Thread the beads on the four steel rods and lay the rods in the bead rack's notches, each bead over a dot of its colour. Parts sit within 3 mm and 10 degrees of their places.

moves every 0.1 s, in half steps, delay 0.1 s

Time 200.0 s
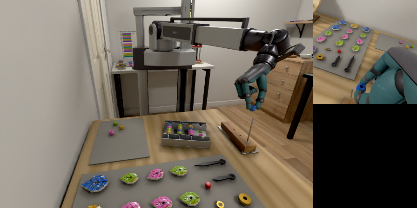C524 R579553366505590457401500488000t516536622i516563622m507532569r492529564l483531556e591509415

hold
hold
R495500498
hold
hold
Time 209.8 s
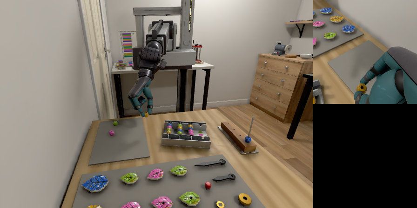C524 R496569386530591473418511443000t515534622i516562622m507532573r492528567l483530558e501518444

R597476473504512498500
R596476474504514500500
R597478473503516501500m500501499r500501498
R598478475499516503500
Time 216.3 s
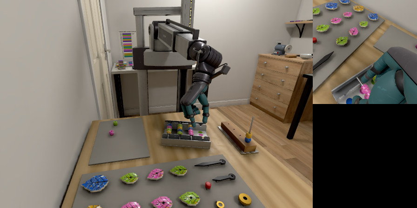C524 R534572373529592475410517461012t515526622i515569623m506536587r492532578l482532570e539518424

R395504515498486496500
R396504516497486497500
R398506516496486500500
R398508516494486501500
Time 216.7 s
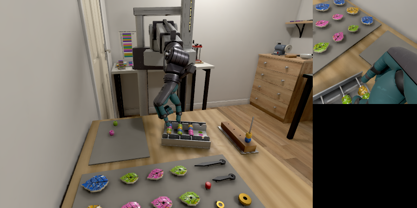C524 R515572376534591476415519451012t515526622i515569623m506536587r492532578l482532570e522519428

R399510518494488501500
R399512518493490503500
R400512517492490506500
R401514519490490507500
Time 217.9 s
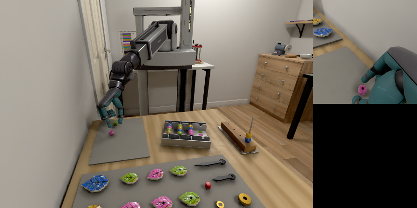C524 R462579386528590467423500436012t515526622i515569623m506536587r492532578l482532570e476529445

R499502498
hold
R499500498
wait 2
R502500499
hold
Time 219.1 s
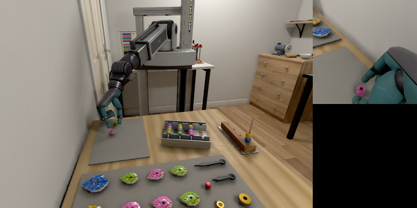C524 R461580386527591467423500436012t515526622i515569623m506536587r492532578l482532570e475530444

R492526492498500501500
R496522495
R497518499
hold
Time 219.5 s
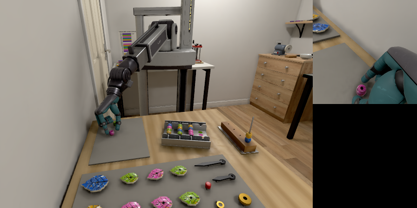C524 R459586384527590467423499436012t515526622i515569623m506536587r492532578l482532570e474535443

hold
hold
Rt500503500i500495499
Rt500506500i501493499
Rt500509500i500496499
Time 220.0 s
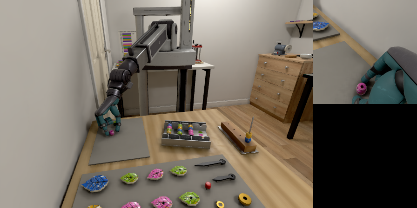C524 R459587384527590467423499436010t515526622i515568623m506536587r492532578l482532570e474536443

Rt500504500i500497500
Rt499503500i500496499
Rt500501500i500504501
Rt500506498i500501500m500499498r500499498l501500499
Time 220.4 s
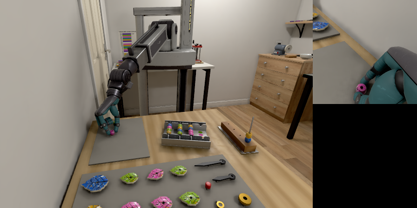C524 R459587384527590467423499436002t515533622i516563622m506536587r492532578l482532570e474536443

Rt501510496i501495499m500498496r500499496l501499496
R501490497t501511496i501490498m500498496l502499496
R504470498m500498496r500499496l502499496
R518454497503500497500m500498496r500499496l502500496
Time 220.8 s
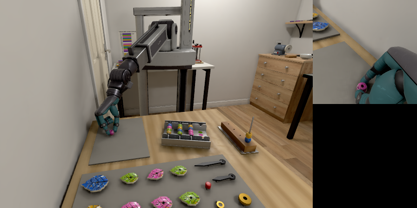C524 R459585384527590467423499436000t515537621i516564622m506534583r492531575l483531566e474533443

R543446493506502493500m501499496r500499496l501499496
R568448486508504492500m501499496r500499496l501499496
R589460484510506493500m500499496r500499496l500499496
R599468481510510493500m500499496r500499496
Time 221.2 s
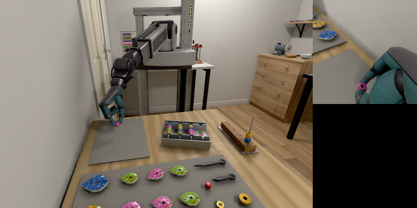C524 R468575382530590469422504437000t515537621i516564622m507533579r492529571l484530562e481525441

R601472481510510493500m500499496r500499496l500501498
R601474482509510496500m500499496r500500496
R601476482507512497500
R603476482506514498500i501491498m500500497r500500497l500501499
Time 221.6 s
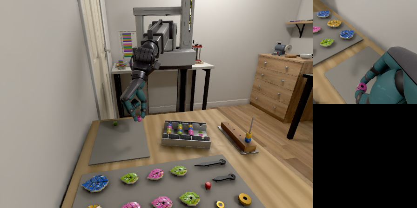C524 R490569379531591474418512444000t515537621i516564622m507532574r492528567l483530558e499517435

R603478482504514500500
R604478484503514501500
R604478484501514502500m500501498r500500498
R604478484500516504500
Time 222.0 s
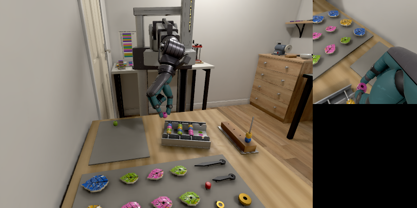C524 R513563375527592473412513454000t515536621i516564622m507532571r492528565l483531556e521512429

R604478484500516504500
R604480484497518503500
R604482484495518504500
R604484484493516505500
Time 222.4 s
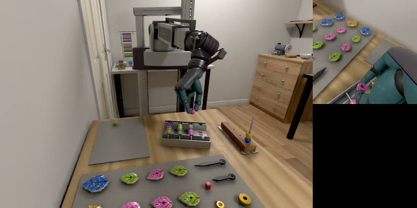C524 R536559372520593469406509466000t515536621i516564622m507533570r492528564l483531556e545509424

R605484485493518505500
R603486486493518505500
R598488484491516504500
R588492486493512503500
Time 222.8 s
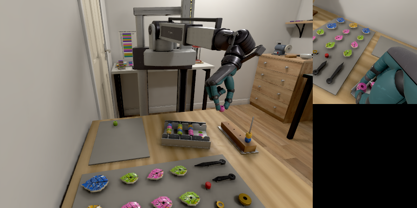C524 R560555368511592462402503479000t515536621i516564622m507533570r492528564l483531556e570508420

R573494488496510502500
R554496490498508501500
R536498493498506501500
R520500496
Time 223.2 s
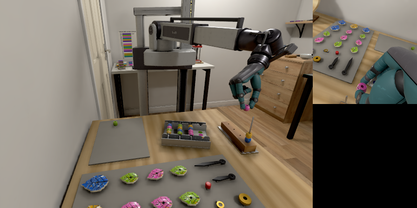C524 R576553366506590457401500487000t515536621i516564622m507533570r492528564l483531556e588509416

hold
hold
R497500499
hold
R499502492
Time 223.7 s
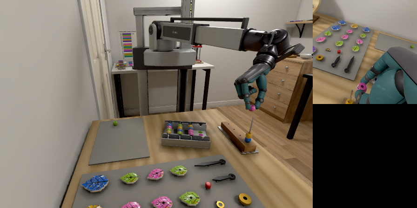C524 R579553365505590456401500489000t515536621i516564622m507533570r492528564l483531556e591509415

R499506478
R500512474
R499518483
R499526494
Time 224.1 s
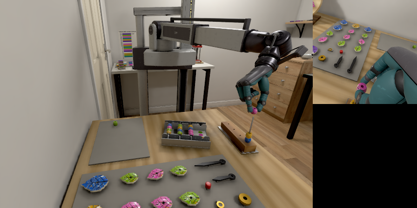C524 R579555362505590457401500489000t515536621i516564622m507533570r492528564l483531556e591510412

R497532499
R497542499
R497554499
R500552500
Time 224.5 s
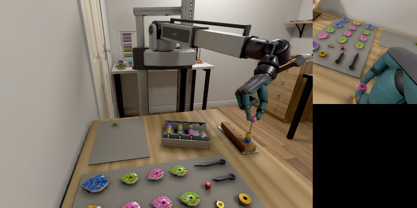C524 R579562361505590456401500488000t515536621i516564622m507533570r492528564l483531556e592516411

R500540500
R497524499
hold
R497502499
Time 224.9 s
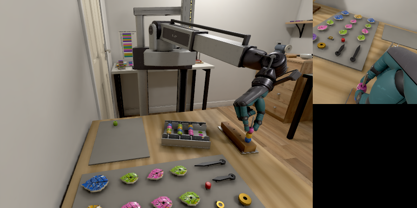C524 R579571361505590456401500488000t515536621i516564622m507533570r492528564l483531556e592524411

hold
hold
Rt501506499i501493499
Rt500502500i500498500r500500499
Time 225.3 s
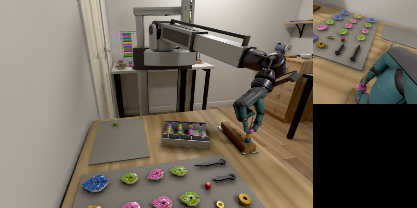C524 R579572361505590456401500488000t515536621i516564622m507533570r492528564l483531556e592525411

Rt500499500i500501500r500500501
Rr499500500
Rt500500499i500501500r500500499
Rt500499500i500501500r500500499
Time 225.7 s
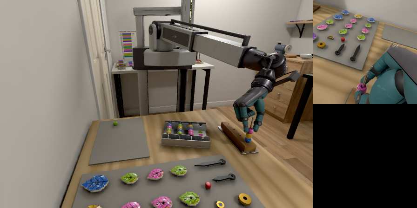C524 R579572361505590457401500488000t515535621i515565623m507533570r492528565l483531556e592525411

Rt500497500i500504500
hold
Rt500496500i500503500m500500503r500500503l500500502
Rt500494500m500499507r499501506l500500508
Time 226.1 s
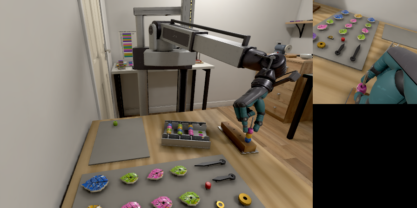C524 R579572361505590457401500488003t515532621i515568623m507533570r492528564l483531556e592525411

Rm500502508l500499508
Rt500496501m500501506l500500505
R497496503m499503510r500502505l500500505
R492484517502498499500r500502505l500500505
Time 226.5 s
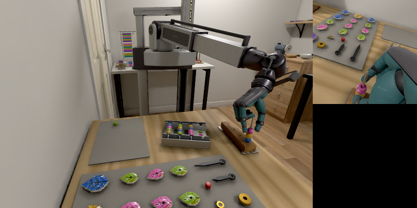C524 R579572361505590457401500488009t515527621i516569623m507533578r492529571l483531563e592525411

R480476528506496498500m499502506r500501503
R452478536510488493500r500501503l500501502
R424486537513482490500m500501501l500501502
R405496532515476489500l500501502
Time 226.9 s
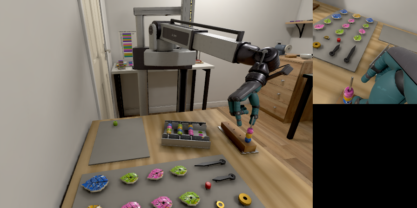C524 R574568367509591461401503484012t515526622i516569623m506536586r492531577l482531568e585520416

R399504528516474487500l500501502
R396508527514474487500
R394508528510474489500
R395510530507476491500
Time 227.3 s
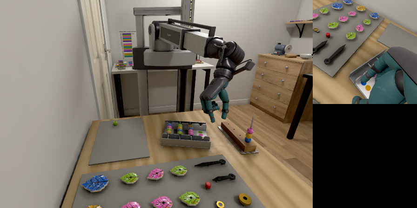C524 R554568374524594474407515467012t515526622i516569623m506536586r492532578l482532570e558516423

R393510531505476491500
R395510530501478493500
R395510530499480494500
R396512532498480494500
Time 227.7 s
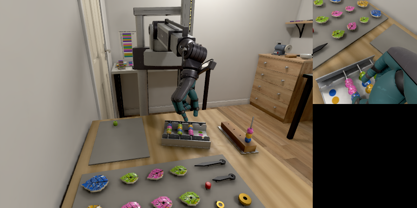C524 R531570381534592482416522451012t515526622i516569623m506536586r492532578l482532570e532516431

R396514532497482497500
R398512531493486499500
R401512532491486499500
R401514532490488502500
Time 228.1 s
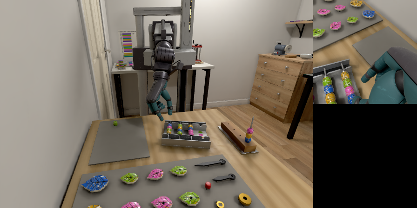C524 R509573388539591485424523439012t515526622i516569623m506536586r492532578l482532570e509518440

R398514531489490505500
R399514533487492506500
R401514532488494507500
R404514530489496509500
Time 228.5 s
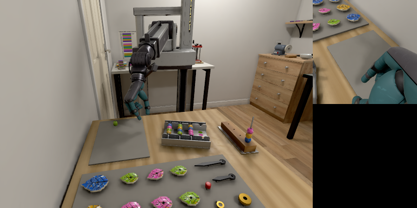C524 R484576397539590479429514431012t515526622i516569623m506536586r492532578l482532570e486524453

R410514528487498510500
R425512524489500509500
R441510519493500509500
R458506514494502507500
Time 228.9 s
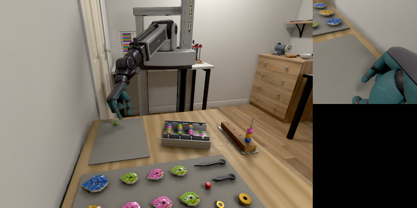C524 R467579402534590473430505429012t515526622i516569623m506536586r492532578l482532570e477527460

R473504507495502504500
hold
R497502499501500502500
hold
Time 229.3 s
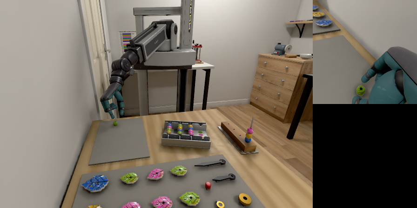C524 R460580404531590469429500429012t515526622i516569623m506536586r492532578l482532570e473529462

hold
R495512493
R490524487
R490528487
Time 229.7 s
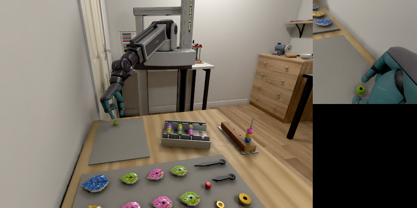C524 R460581404530590470430500429012t515526622i516569623m506536586r492532578l482532570e473530462

R492524492
R496522495
R498518496
hold
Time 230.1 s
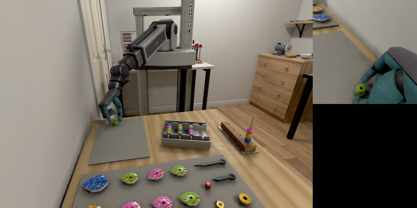C524 R458586402530590470430500429012t515526622i516569623m506536586r492532578l482532570e471534460

R500502500
hold
hold
Rt500503500i499501500
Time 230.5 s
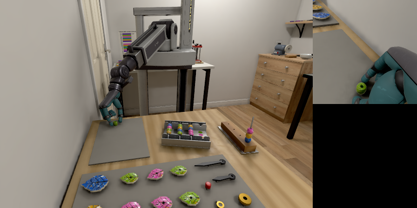C524 R458587402530590470430500429012t515526622i516569623m506536586r492532578l482532570e471535460

Rt500506500i499497500
Ri500494500
Rt500505500i501491499
Rt500505500i500496500
Rt500505500i500496500
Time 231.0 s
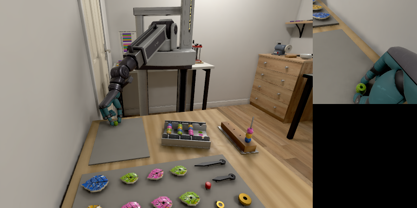C524 R458587402530590470430500429003t515532622i516563622m506536586r492532578l482532570e471535460

Rt501504498r500499499
Rt501508496i501491498m500499497r500499496l501500498
R501498497t501512495i502488497m500498496l501499496
R501480497t501511496i502488497m500498496r500499496l502499496
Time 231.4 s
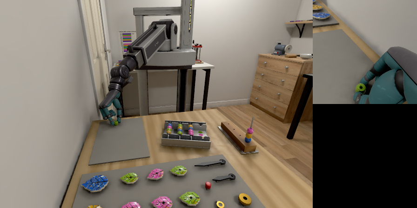C524 R458587402530590470430500429001t515533622i516562622m506536586r492531577l482532569e471535460

R505462496502500499500t501511496i502488497m500498496r500499496l502499496
R527450491505500496500m501498496r500499496l502500496
R549448483508502492500m501499496r500499496l501499496
R570456474509504492500m500499496r500499496l501499496
